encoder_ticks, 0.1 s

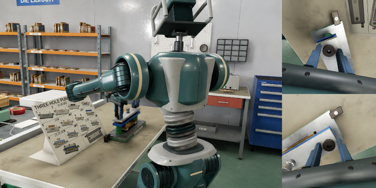R joints 83 11 -92 46 -92 83 -168, 611 -115 143, 0 0 -100, 39 -92 0, 38. L joints 69 27 -77 99 -108 95 165, 443 83 143, 0 0 -100, 99 12 0, 38. Torso joints 473. Base. Camera -782 631 561, 85 -48 -21, -49 -87 2
2993,2174,1000,2568,996,2990,135,38,2832,2361,1170,3175,819,3133,3929,38,473,0,0,2048

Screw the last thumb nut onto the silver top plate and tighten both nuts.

2993,2175,999,2571,995,2989,139,38,2832,2360,1169,3174,819,3133,3926,38,473,0,0,2048
